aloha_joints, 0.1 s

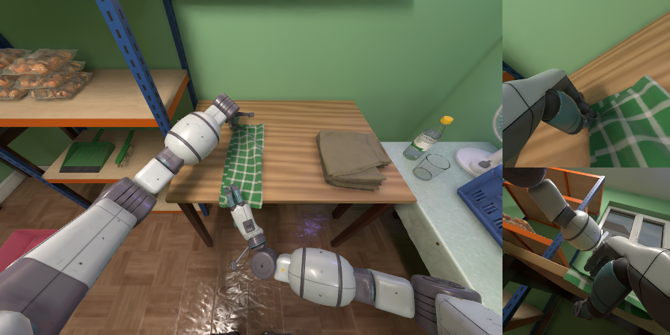R joints 47 35 -80 109 -92 -58 116, 551 77 758, 85 39 -36, 33 14 93, 71, tips 21 12 153, 30 103 154, 6 103 154. L joints 75 18 -47 74 13 -65 45, 951 88 797, 15 1 -99, -99 -7 -16, 0, tips 19 -51 153, 31 -62 155, 5 -56 152. Torso joints 437. Base. Head 0 52. Camera 212 0 1385, 62 0 -78, 0 -100 0
[1.313, 0.319, -0.815, 1.299, 0.229, -1.139, 0.778, 0.00, 0.019, -0.051, 0.153, 0.031, -0.062, 0.155, 0.005, -0.056, 0.152, 0.816, 0.606, -1.402, 1.897, -1.605, -1.010, 2.027, 0.59, 0.021, 0.012, 0.153, 0.030, 0.103, 0.154, 0.006, 0.103, 0.154, 0.437, 0.000, 0.000, 0.000, 0.001, 0.899]

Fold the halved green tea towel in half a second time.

[1.319, 0.316, -0.813, 1.289, 0.244, -1.145, 0.769, 0.00, 0.027, -0.085, 0.136, 0.028, -0.036, 0.142, 0.007, -0.050, 0.148, 0.816, 0.600, -1.402, 1.893, -1.603, -1.007, 2.025, 0.59, 0.021, 0.013, 0.153, 0.030, 0.103, 0.154, 0.006, 0.103, 0.154, 0.437, 0.000, 0.000, 0.000, 0.000, 0.899]
